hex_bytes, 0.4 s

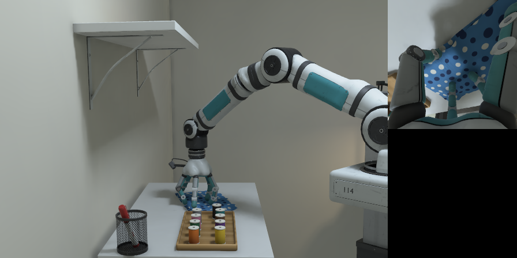R 7 440 1601, 1 100 0, 98 -1 19, 76, tips 0 -46 147, 113 -37 129, 27 37 147, -27 37 147, -113 -37 129. Camera 1410, 0 12 99, 100 2 0

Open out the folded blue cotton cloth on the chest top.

80281284180080080084C800800800800800800800800800800800800800800800
